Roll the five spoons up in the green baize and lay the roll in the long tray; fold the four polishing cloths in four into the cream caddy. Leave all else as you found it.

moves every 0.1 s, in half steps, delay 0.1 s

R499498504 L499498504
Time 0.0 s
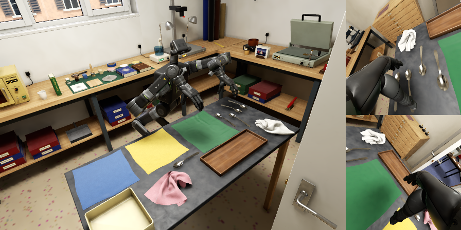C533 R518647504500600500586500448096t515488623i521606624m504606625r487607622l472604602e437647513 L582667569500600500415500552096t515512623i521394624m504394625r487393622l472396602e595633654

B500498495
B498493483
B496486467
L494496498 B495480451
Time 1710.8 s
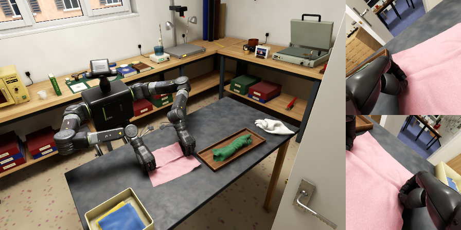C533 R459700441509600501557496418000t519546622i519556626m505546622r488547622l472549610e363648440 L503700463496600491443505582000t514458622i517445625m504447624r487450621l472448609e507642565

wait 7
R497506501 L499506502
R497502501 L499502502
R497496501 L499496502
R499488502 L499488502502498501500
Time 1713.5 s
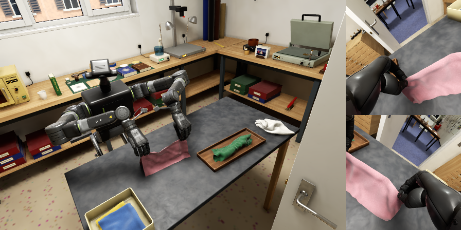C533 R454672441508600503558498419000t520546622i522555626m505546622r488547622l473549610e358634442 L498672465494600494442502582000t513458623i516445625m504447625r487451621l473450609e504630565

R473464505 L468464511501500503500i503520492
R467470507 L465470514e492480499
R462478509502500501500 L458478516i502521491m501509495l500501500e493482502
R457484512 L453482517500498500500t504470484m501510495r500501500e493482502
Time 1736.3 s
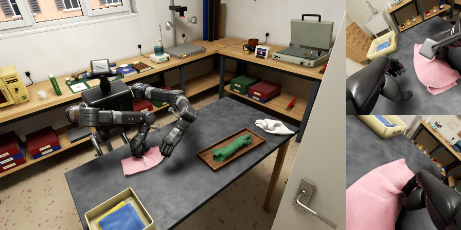C533 R441700465502600492430496428000t515540622i516556625m504554624r487550622l473552610e390627461 L481679452481598510569506572052t515487624i521420625m504420625r487419621l472417609e495650536

R497504501t504529486i503480492
R497504501m500492497
Rr500499500
Rt502529485m500491496l500499500
Rr500498500
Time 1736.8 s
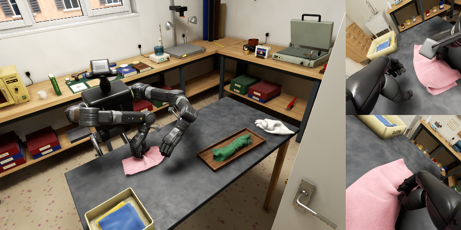C533 R441700465502600492430496428000t515542622i527553625m504554624r487549622l473551610e390627461 L481679452481598510569506572052t515487624i521420625m504420625r487419621l472417609e495650536

Rm500490496
hold
hold
Ri492484493l500499500
Lt500498500i500502500m500501500r500502500l500502500
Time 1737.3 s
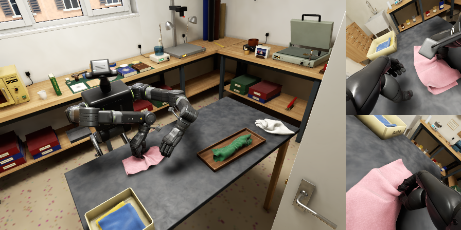C533 R441700464502600492430496428000t515542622i527552625m503553624r487548622l473550610e390627461 L481679452481598510569506572052t515487624i521420625m504420625r487419621l472417609e495650536

R497502503499498497500 L494498498500502500500t500494500
R497502503497496497500i492484492 L491500496501504498500t500498500i500501500r500501500
R495498502493492491500 L484502492501510498500t500494500i500502500m500501500
R495494502490490488500i493483492 L478506490501514498500t500501500i500501500
R495492502487488484500 L471508487499516497500
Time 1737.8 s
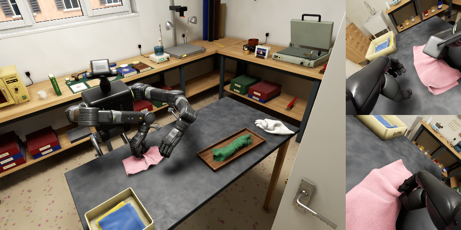C533 R441700465506599489433496426000t514543622i525553625m503553624r487548622l473550610e388626460 L479680451482598511572505569046t515482624i521422625m504421625r487421621l472419609e492650533

R495490502486488486500i496481491 L464512487499518497500t500503500
R494492504488488487500t507527486 L461512485497520497500
R494494504490490488500 L456514486497520497500
R497498507492488488500 L456514486495520496500
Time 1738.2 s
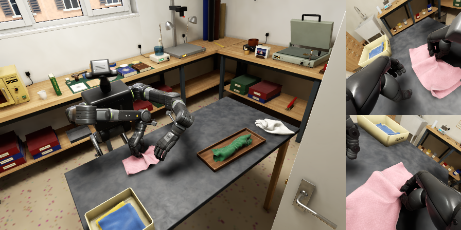C533 R441699465515597482438495422000t513543622i521554626m503554625r487548622l473550610e387623460 L474682448484598512579505561047t515484624i521422625m504421625r487421621l472419609e489650528

R499496504492490488500r500499500e484606441 L457516488497520497500
R496494499492494488500l500499500e482642429 L457516488497518497500
R491498490493498489500 L459518489497516497500
R495494496493496491500e493528489 L464514493495514496500
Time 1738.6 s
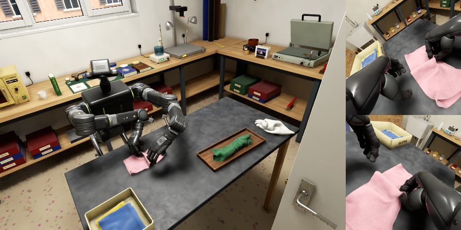C533 R441698465525594478443496418000t513543622i522554626m503554625r487547622l473549610e383640451 L465686445489599512587504549047t515484624i521422625m504422625r487421621l472419609e483652523

L470514501495512496500
R499498504497498497500 L473516505495508496500
L474518505494506498500
L478518507496504499500
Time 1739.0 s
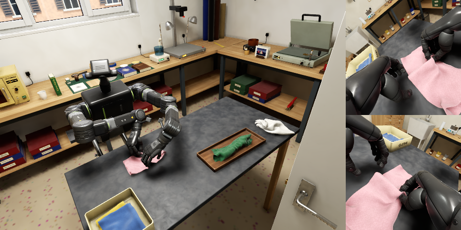C533 R441697465529593476445495417000t513543622i522554626m503554625r487547622l473549610e383641451 L460689444492599510591503542047t515484624i521422625m504422625r487421621l472419609e483654522

L478516507496506499500e506506507
L479514505497506497500
L481510506497504497500
L486508503496502499500
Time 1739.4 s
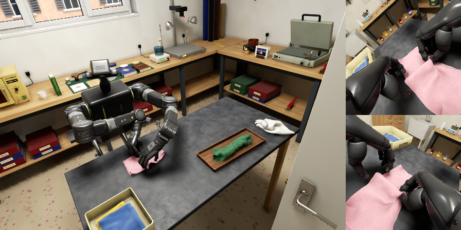C533 R441698465529593475445495417000t513543622i522554626m503554625r487547622l473549610e383641450 L456693445494600507592503539047t515484624i521422625m504422625r487421621l472419609e484655524

L492506503
L495502502
L497500503
hold
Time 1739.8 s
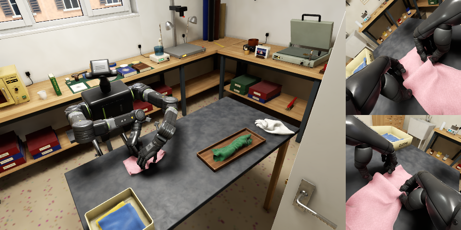C533 R441698465529593475445495417000t513543622i522554626m503554625r487547622l473549610e383641450 L454694445494600506593503538047t515484624i521422625m504422625r487421621l472419609e485656525

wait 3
L499498502
R499498502
hold
L499498502
hold
hold
Lt500496500i500504500m500504500r500504500l500505500
L499500502t500495500i500505500r500505500l500506500
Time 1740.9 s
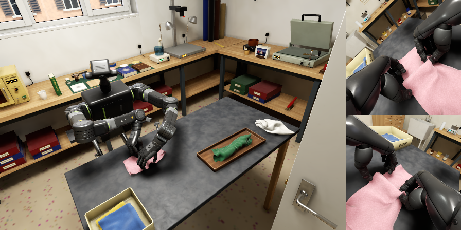C533 R441698465529593476445495417000t513543622i522554626m503554625r487547622l473549610e383641451 L454694445494600506593503538046t515484624i521423625m504422625r487421621l472420609e485656525

L499502504m500504500r500505500l500506500
L499506504t500496500i500504500m500504500r500505500l500506500
L499506502t500496500i500504500m500504500r500505500l500506500
L499508502i500504500m500504500r500505500l500506500
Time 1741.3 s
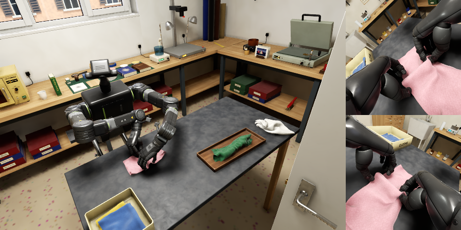C533 R441698465529593476445495417000t513543622i522554626m503554625r487547622l473549610e383641451 L454696446494600506592503538035t515479624i521429625m504428625r487428621l472428609e486657525

L499506502t500496500i500504500m500504500r500505500l501505500
L499506504t500496500i500504500m500504500r500505500l501505500
Lt500496500i500504500m500504500r500505500l500505500
L499500502t500496500i500504500m500504500r500505500l500505500
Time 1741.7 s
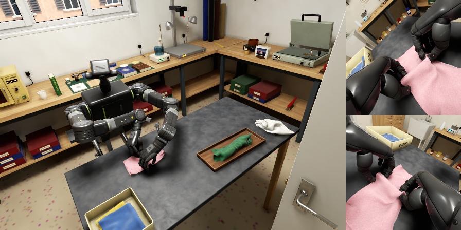C533 R441698465529593476445495417000t513543622i522554626m503554625r487547622l473549610e383641451 L455697446494600506593503538027t515475624i521433625m504432625r487433621l473434609e486658525

Lt500496500i500504500m500504500r500505500l500505500
Lt500496500i500504500m500504500r500505500l500505500
Lt500495500i500504500m500504500r500505500l500505500
Lt500495500i500504500m500504500r500505500l500505500
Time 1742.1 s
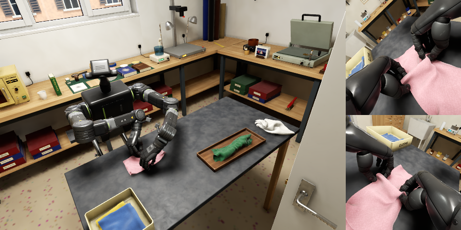C533 R441698465529593476445495417000t513543622i522554626m503554625r487547622l473549610e383641451 L455697446494600506593503538018t515470624i521438625m504437625r487439621l472440609e486658525

Lt500495500i500504500m500504500r500505500l500505500
Lt500495500i500504500m500504500r500505500l500505500
Lt500495500i500504500m500504500r500505500l500505500
Lt500495500i500505500m500504500r500505500l500505500
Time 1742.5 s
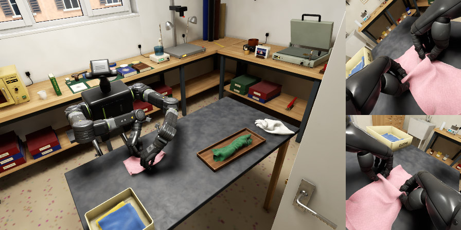C533 R441698465529593476445495417000t513543622i522554626m503554625r487547622l473549610e383641451 L455697446494600506593503538006t515464625i521443625m504442625r487446622l472447609e486658525

Lt500495500i500505500m500504500r500505500
Lt500494500i500506500m500504500r500505500
Lt499493499i500506499m500505500
Lt499492499i500507498m500505500
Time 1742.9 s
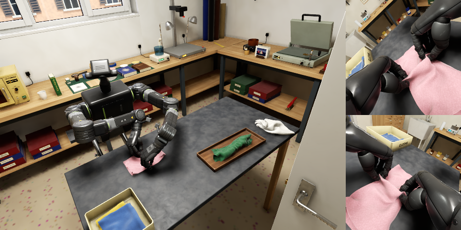C533 R441698465529593476445495417000t513543622i522554626m503554625r487547622l473549610e383641451 L455697446494600506593503538001t516462625i521445626m504445626r487451622l472450609e486658525

Lt499496499i500508498m500506500
Li500503499m500507499
Lt500488496i499507498m500504498
Lt501472490i498514495m501507496
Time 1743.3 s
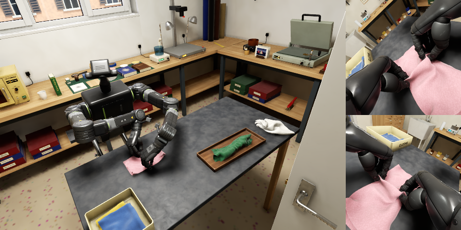C533 R441698465529593475445495417000t513543622i522554626m503554625r487547622l473549610e383641451 L455697446494600506593503538000t516464626i521448626m504449627r487453622l472451609e486658525

Lt504459482i498519491m501509494
Lt504457479i498521490m501511494
hold
hold
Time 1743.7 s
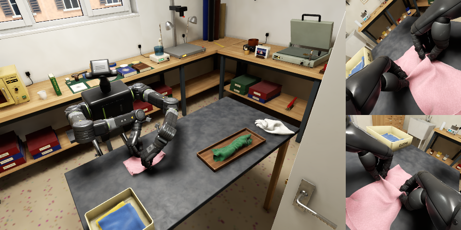C533 R441698465529593476445495417000t513543622i522554626m503554625r487547622l473549610e383641451 L455697446494600506593503538000t515460626i520446627m503448626r487453622l472451609e486658525

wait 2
R499494502501500503500 L499496502
R499490504 L497490501502502501500
R499486504501502503500 L497486501
R497482503501502503500e500484504 L497482501504502501500
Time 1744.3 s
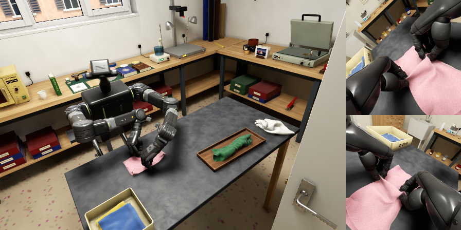C533 R441697465528593476445495417000t513543622i522554626m503554625r487547622l473549610e383641451 L455696446494600507593503537000t515460626i520446627m503448626r487453622l472451609e485658525

R499478502502502505500e502478507 L499480502504502501500
R499474502502502505500e501472509 L500476500506504502500
R499472502504504506500e501474509 L500474500507504503500
R500470500504504506500e497470507 L498470499507504503500
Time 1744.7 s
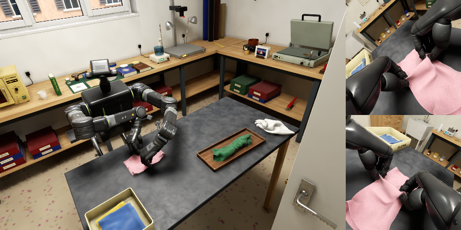C533 R441692465524594477443495418000t513543622i522554626m503554625r487547622l473549610e383635452 L455692446492599511594504535000t515460626i520446627m503448626r487453622l472451609e482655522

R500468500504504506500e500470511 L500468500507504503500
R499468502503502508500e500472511 L500468500509506504500
R499466502503502508500e500474511 L497468501509506505500
R499468502504502506500e500474511 L497470501507506505500
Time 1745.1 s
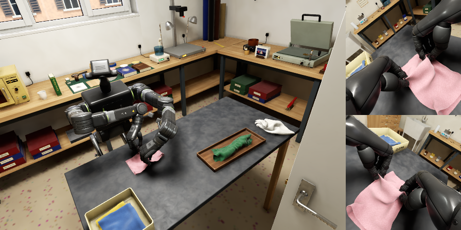C533 R441687465519596479442494419000t513543622i522554626m503554625r487547622l473549610e383631454 L455687446490598516594504533000t515460626i520446627m503448626r487453622l472451609e478652519

R499472502505502504500e497478507 L499474502507504503500
R499480502503502503500e497480507 L497480501506504502500
R497488501t506527486e499482508 L497486503504502501500
Re498486506
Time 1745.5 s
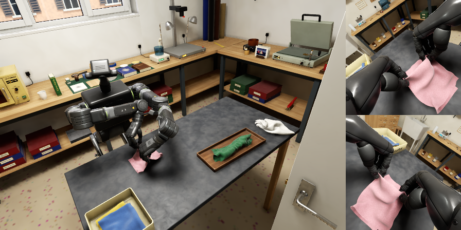C533 R441682465516597482441495420000t513543622i522554626m503554625r487547622l473549610e383626456 L455683445488597520595505530000t515460626i520446627m503448626r487453622l472451609e471649514

Rm502489495
R499498502i497479490
R499496502500500500500
hold
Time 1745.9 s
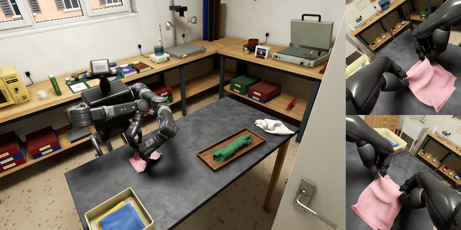C533 R441682465516597482441494420000t514543622i523554626m504554626r487547622l473549610e383624457 L455682446488597521595505530000t515460626i520446627m503448626r487453622l472451609e470648514

Ri496480491
hold
R499496502 L499496504
R499492502t506528485i498479490e497490503 L499492502
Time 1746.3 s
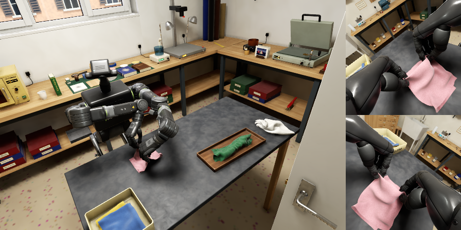C533 R441682465516597482441494420000t513544622i521554626m504554626r487547622l473549610e383624457 L455682446488597521595505530000t515460626i520446627m503448626r487453622l472451609e470648514

R499484502e498480510 L499484502
R497474501e494464517 L497474503
R497464503e490454522 L496464505
R497456503500498500500e486446527 L498454506
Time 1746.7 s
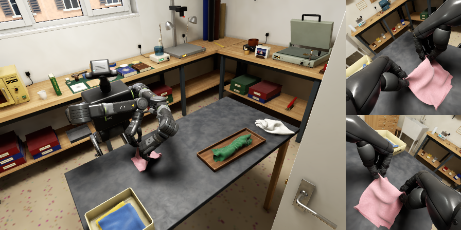C533 R441678465516597482441494420000t513544622i521554626m504554626r487547622l473549610e381618460 L455678445488597521595505530000t515460626i520446627m503448626r487453622l472451609e467646513

R497450503e483446528 L499450504500498500500
R497448501500496500500e482448525 L499448504500496500500
R498448499500494500500e479452528 L500450506501492498500e478472496
R499450497500490500500i498478490e475452527 L503450508501490498500
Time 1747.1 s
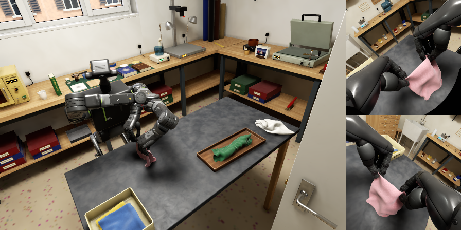C533 R441668465516597482443495418000t513544622i521554626m504554626r487547622l473549610e378607465 L455668445488597520594505533000t515460626i520446627m503448626r487453622l472451609e459639510

R500450496500486500500e471454525 L508452507500486500500e520478514
R498452493499482502500e469460520 L511454506500482500500e531482520
R497458490499478502500e469472510 L513460505500480500500
R498466489499476502500 L513468505497476501500
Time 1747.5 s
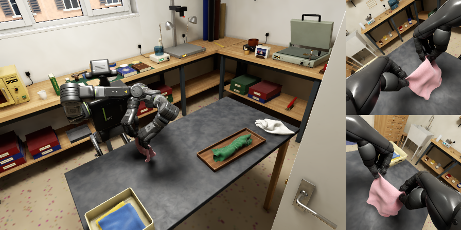C533 R441660463517597484451494413000t514543622i523554626m504554626r487547622l473549610e373600469 L457660446486597519591505541000t515460626i520446627m503448626r487453622l472451609e462636512

R499472487497474501500 L513474505497474503500
R500478487497472501500 L516478508497470503500
R500482487497470501500 L514482508497470503500
R499484485497470501500 L514484509497470503500
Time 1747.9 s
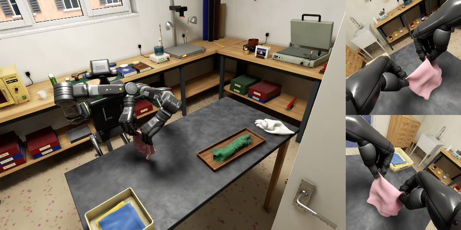C533 R441655460519597486470493405000t514544622i523554626m504554626r487547622l473549610e365598467 L460655446481597514580507559000t515460626i520446627m503448626r487453622l472451609e479636522

R499484485496470500500 L512486509497470503500
R499486485496470500500 L512486509497470503500
R501486485496470500500 L512486509495470502500
R502488484497470501500e474516473 L512486509496470500500
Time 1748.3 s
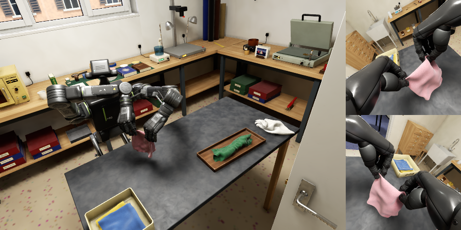C533 R441653457521597488488490401000t514544622i523554626m504553626r487547622l473549610e361599464 L462653447478597509568509572000t515460626i520446627m503448626r487453622l472451609e486637529

R502488484497470501500 L512486509496470500500
R503488482497470501500 L510486508497470501500
R503488482496470500500 L510488508497470501500
R504488482496470500500 L509488510496470500500
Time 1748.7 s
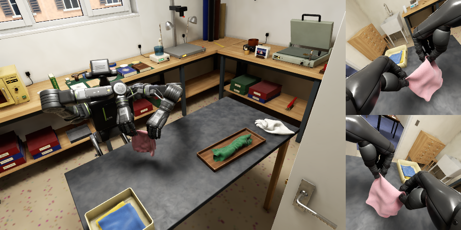C533 R442651453522597490511488401000t514544622i523554626m504553626r487547622l473549610e353602458 L465651448476597501550512586000t515460626i520446627m503448626r487453622l472451609e494637539

R504488484496470500500 L509488510496470500500
R504486484496472499500 L507488509496470500500
R504486482496472499500 L505486508496470500500
R506488483496470499500 L505488508496470500500
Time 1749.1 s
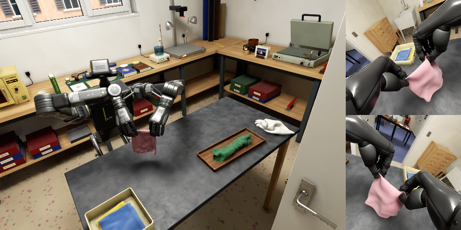C533 R443649450523597492528486405000t514544622i523554626m504553625r487547622l473549610e349605455 L467649449476597494534514593000t514460626i520446627m503448627r487453622l472451609e497636544

R506490483496470499500 L505488508496470499500e510478531
R506492483496470499500e478518485 L505492508496472499500
R509492482496470499500 L503492510496472499500
R509494482496470499500 L503494510496470500500
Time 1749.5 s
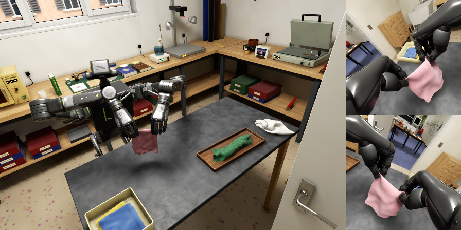C533 R445647446525597495549483415000t514544622i523554626m504553625r487547622l473549610e343609451 L468647450479597486512517598000t514460626i520446627m503448627r487453622l472451609e500631552

R508498484496470499500 L501498509496470499500
R508498484496470499500 L502498507496470499500
R511498483497470497500 L502498507496470499500
R511498483499472497500 L501496509496470499500
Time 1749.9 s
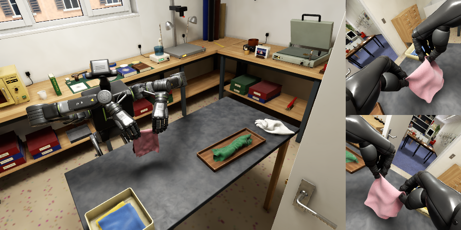C533 R447647443526597497564481425000t514544622i523554626m504553625r487547622l473549610e341613449 L469647451482596480495519598000t514460626i520446627m503447627r487453622l472451609e501629556

R512498485499472497500 L499498508498470499500m502512493
R509498486496474499500 L500498506499474497500
R509498488496478499500 L498498506499478497500e492480503
R505498491499484497500 L499498504499484497500
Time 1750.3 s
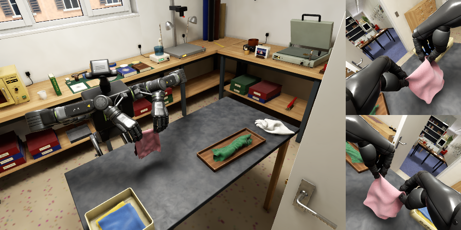C533 R450647440527596501576479438000t514544622i523554626m504553625r487547622l473549610e340618446 L469647452488596476477521595000t514460626i520446627m503447627r487453622l472451609e500625558

R503498497501490498500 L499496504498490499500
hold
hold
hold
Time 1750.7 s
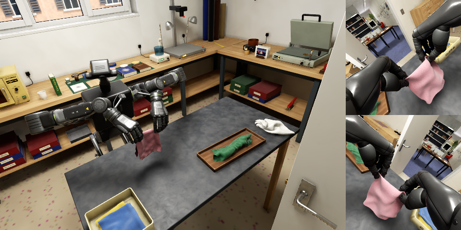C533 R451647439528596503579479443000t514544622i523554626m504553625r487547622l473549610e340620445 L469647453490596474471522593000t514460626i520446627m504447627r487453622l472451609e499623559

hold
hold
hold
hold
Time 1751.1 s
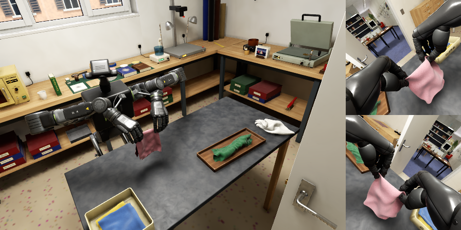C533 R451647439528596502579479443000t514544622i523554626m504553625r487547622l473549610e340620445 L469647453489596474471522593000t514460626i520446627m504447627r487453622l472451609e499623559

hold
hold
hold
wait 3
B500496500
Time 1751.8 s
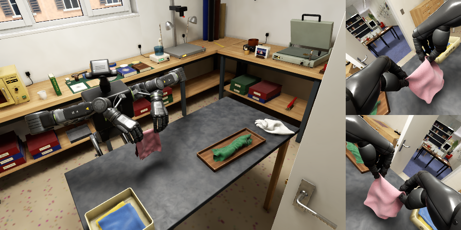C533 R451647439528596502579479443000t514544622i523554626m504553625r487547622l473549610e340620445 L469647453489596474471522593000t514460626i520446627m504447627r487453622l472451609e499623559

B500487500
B501475500
B502463499
B502453499
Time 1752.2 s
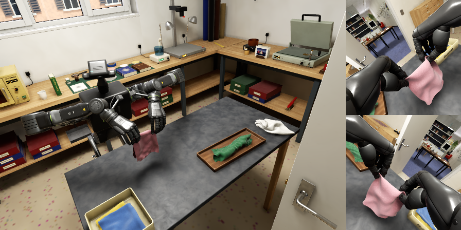C533 R444647434527596502579479443000t514544622i523554626m504553625r487547622l473549610e332620438 L462647447489596474471522593000t514460626i520446627m504447627r487453622l472451609e491623552

B502445499
B502441500
B502439500
B502439499
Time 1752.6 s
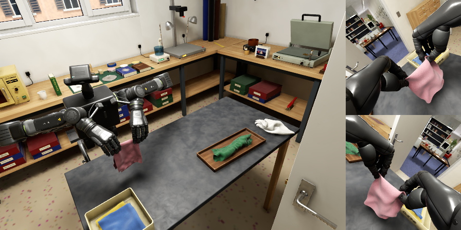C533 R423647417528596502579479443000t514544622i523554626m504553625r487547622l473549610e312620423 L442647431489596474471522593000t514460626i520446627m504447627r487453622l472451609e472623537

B502440499
B502445499
B501451500
B501462499
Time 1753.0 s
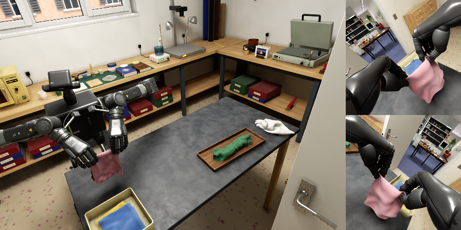C533 R405647403528596503579479443000t514544622i523554626m504553625r487547622l473549610e297620411 L424647417490596475471522593000t514460626i520446627m504447627r487453622l472451609e457623525

B501472500
B501484500
hold
hold
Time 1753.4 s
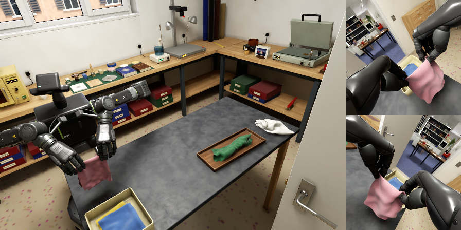C533 R397647397528596503579479443000t514544622i523554626m504553625r487547622l473549610e287620404 L416647410490596475471522593000t514460626i520446627m504447627r487453622l472451609e447623517

hold
hold
hold
hold
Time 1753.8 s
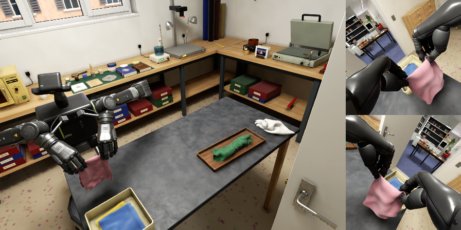C533 R398647398528596502579479443000t514544622i523554626m504553625r487547622l473549610e287620404 L417647411489596474471522593000t514460626i520446627m504447627r487453622l472451609e447623517

hold
hold
hold
hold
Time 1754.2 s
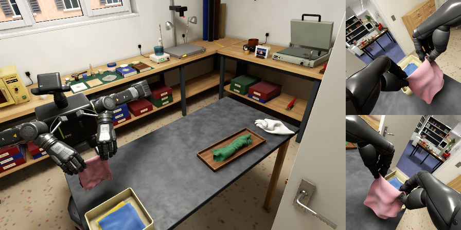C533 R398647398528596502579479443000t514544622i523554626m504553625r487547622l473549610e287620403 L416647411489596474472522593000t514460626i520446627m504447627r487453622l472451609e447623517

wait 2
R503498497498500499500 L503498497498500499500
R508496490496500499500 L508496490497500497500
R518496481495500496500 L518496481495500496500
R526496471492498493500 L526496471491500495500
